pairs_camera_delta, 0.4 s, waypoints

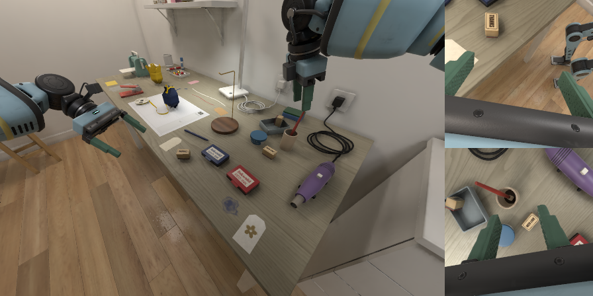R 226 -133 424, 30 68 66, 4 69 -73, 48. L -285 -25 458, 75 59 30, -23 66 -72, 110. Camera 402, 0 -73 -68

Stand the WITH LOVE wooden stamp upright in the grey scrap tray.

R: position x=-22 y=+84 z=+28 rotation rx=+1.8 ry=+7.2 rz=+25.8 | L: position x=+0 y=+0 z=+0
